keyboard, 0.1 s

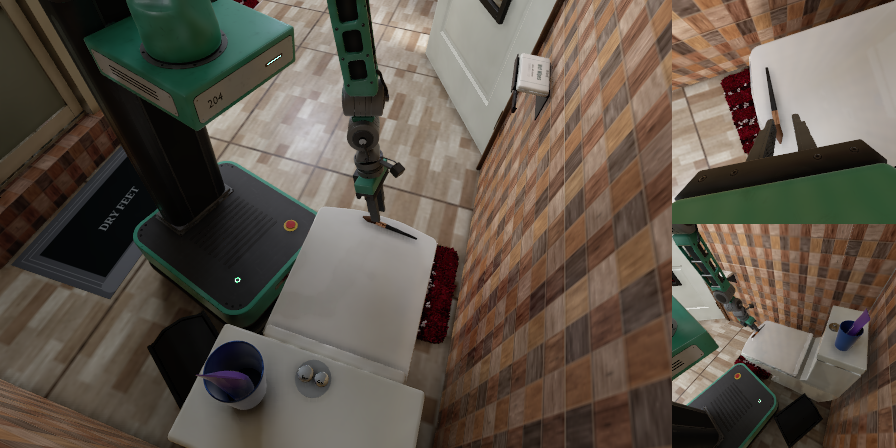R 142 835 621, 23 96 -16, -41 -5 -91, 29. Camera 1352, 3 82 57, 100 -3 0

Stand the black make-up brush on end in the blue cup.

> d2 f7 w2
